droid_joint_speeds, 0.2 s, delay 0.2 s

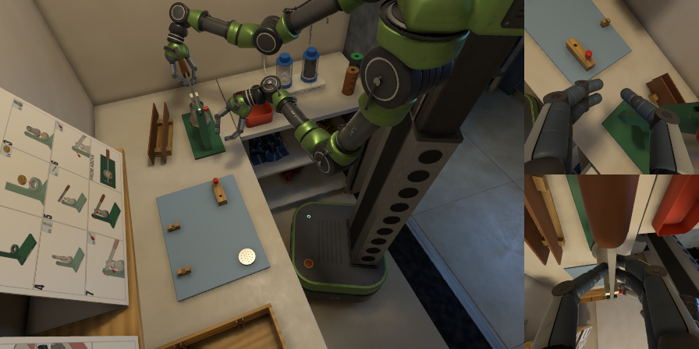R joints 15 47 53 43 -90 152, 691 -260 224, -34 41 -85, -86 -49 11, 2, tips 0 -11 144, 12 8 146, -12 8 146. L joints -54 12 87 -69 -71 -151, 526 -44 166, 48 59 -65, 87 -36 33, 25, tips 0 21 146, 12 -20 146, -12 -21 146. Torso joints 692. Base. Camera 293 754 993, 7 -60 -80, -100 -9 -2

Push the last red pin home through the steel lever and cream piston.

[0.00, 0.00, 0.00, 0.00, 0.00, 0.00, 1.00, 0.000, 0.000, 0.000, 0.000, 0.000, 0.000, 0.000, 0.000, 0.000, 0.64, -0.08, 0.29, 0.92, -0.14, 0.10, 0.80, 0.000, 0.000, 0.000, 0.000, 0.000, 0.000, 0.000, 0.000, 0.000, 0.000, 0.000, 0.000, 0.00]
